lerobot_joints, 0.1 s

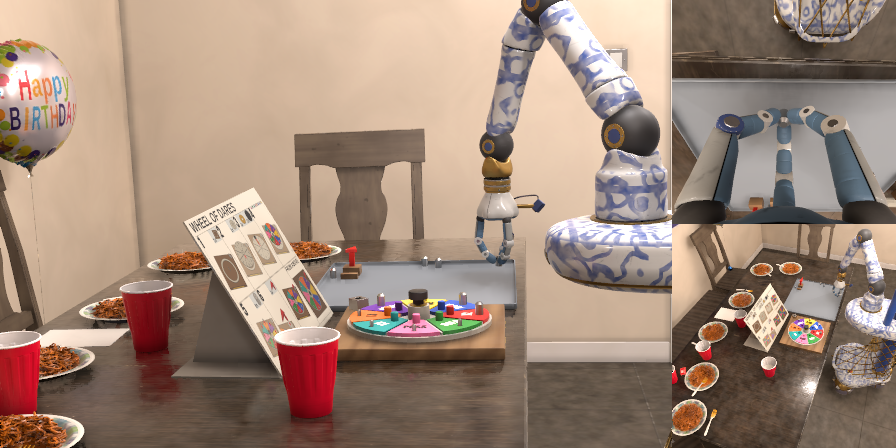R joints 42 32 5 132 -8 16 -90, 325 -204 814, 1 0 -100, 50 87 0, 9, tips 0 -13 145, 11 6 146, -10 6 145. Torso joints 537. Base. Camera 304 2194 1292, 16 -97 -16, -99 -15 -5
{"j1.pos": 42.1, "j2.pos": 31.6, "j3.pos": 4.8, "j4.pos": 132.3, "j5.pos": -8.3, "j6.pos": 16.0, "j7.pos": -90.4, "grip.pos": 6, "thumb_x.pos": 0.0, "thumb_y.pos": -12.8, "thumb_z.pos": 145.4, "index_x.pos": 10.5, "index_y.pos": 6.4, "index_z.pos": 145.5, "middle_x.pos": -10.0, "middle_y.pos": 6.1, "middle_z.pos": 145.3, "t1.pos": 537.4, "forward.pos": 0.0, "left.pos": 0.0, "turn_left.pos": 0.0}

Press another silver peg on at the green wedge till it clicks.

{"j1.pos": 39.8, "j2.pos": 26.1, "j3.pos": 7.3, "j4.pos": 131.1, "j5.pos": -7.2, "j6.pos": 23.2, "j7.pos": -89.0, "grip.pos": 5, "thumb_x.pos": 0.0, "thumb_y.pos": 5.3, "thumb_z.pos": 135.3, "index_x.pos": -12.6, "index_y.pos": -7.1, "index_z.pos": 128.8, "middle_x.pos": 12.3, "middle_y.pos": -7.2, "middle_z.pos": 128.6, "t1.pos": 537.4, "forward.pos": 0.2, "left.pos": 0.0, "turn_left.pos": 0.0}
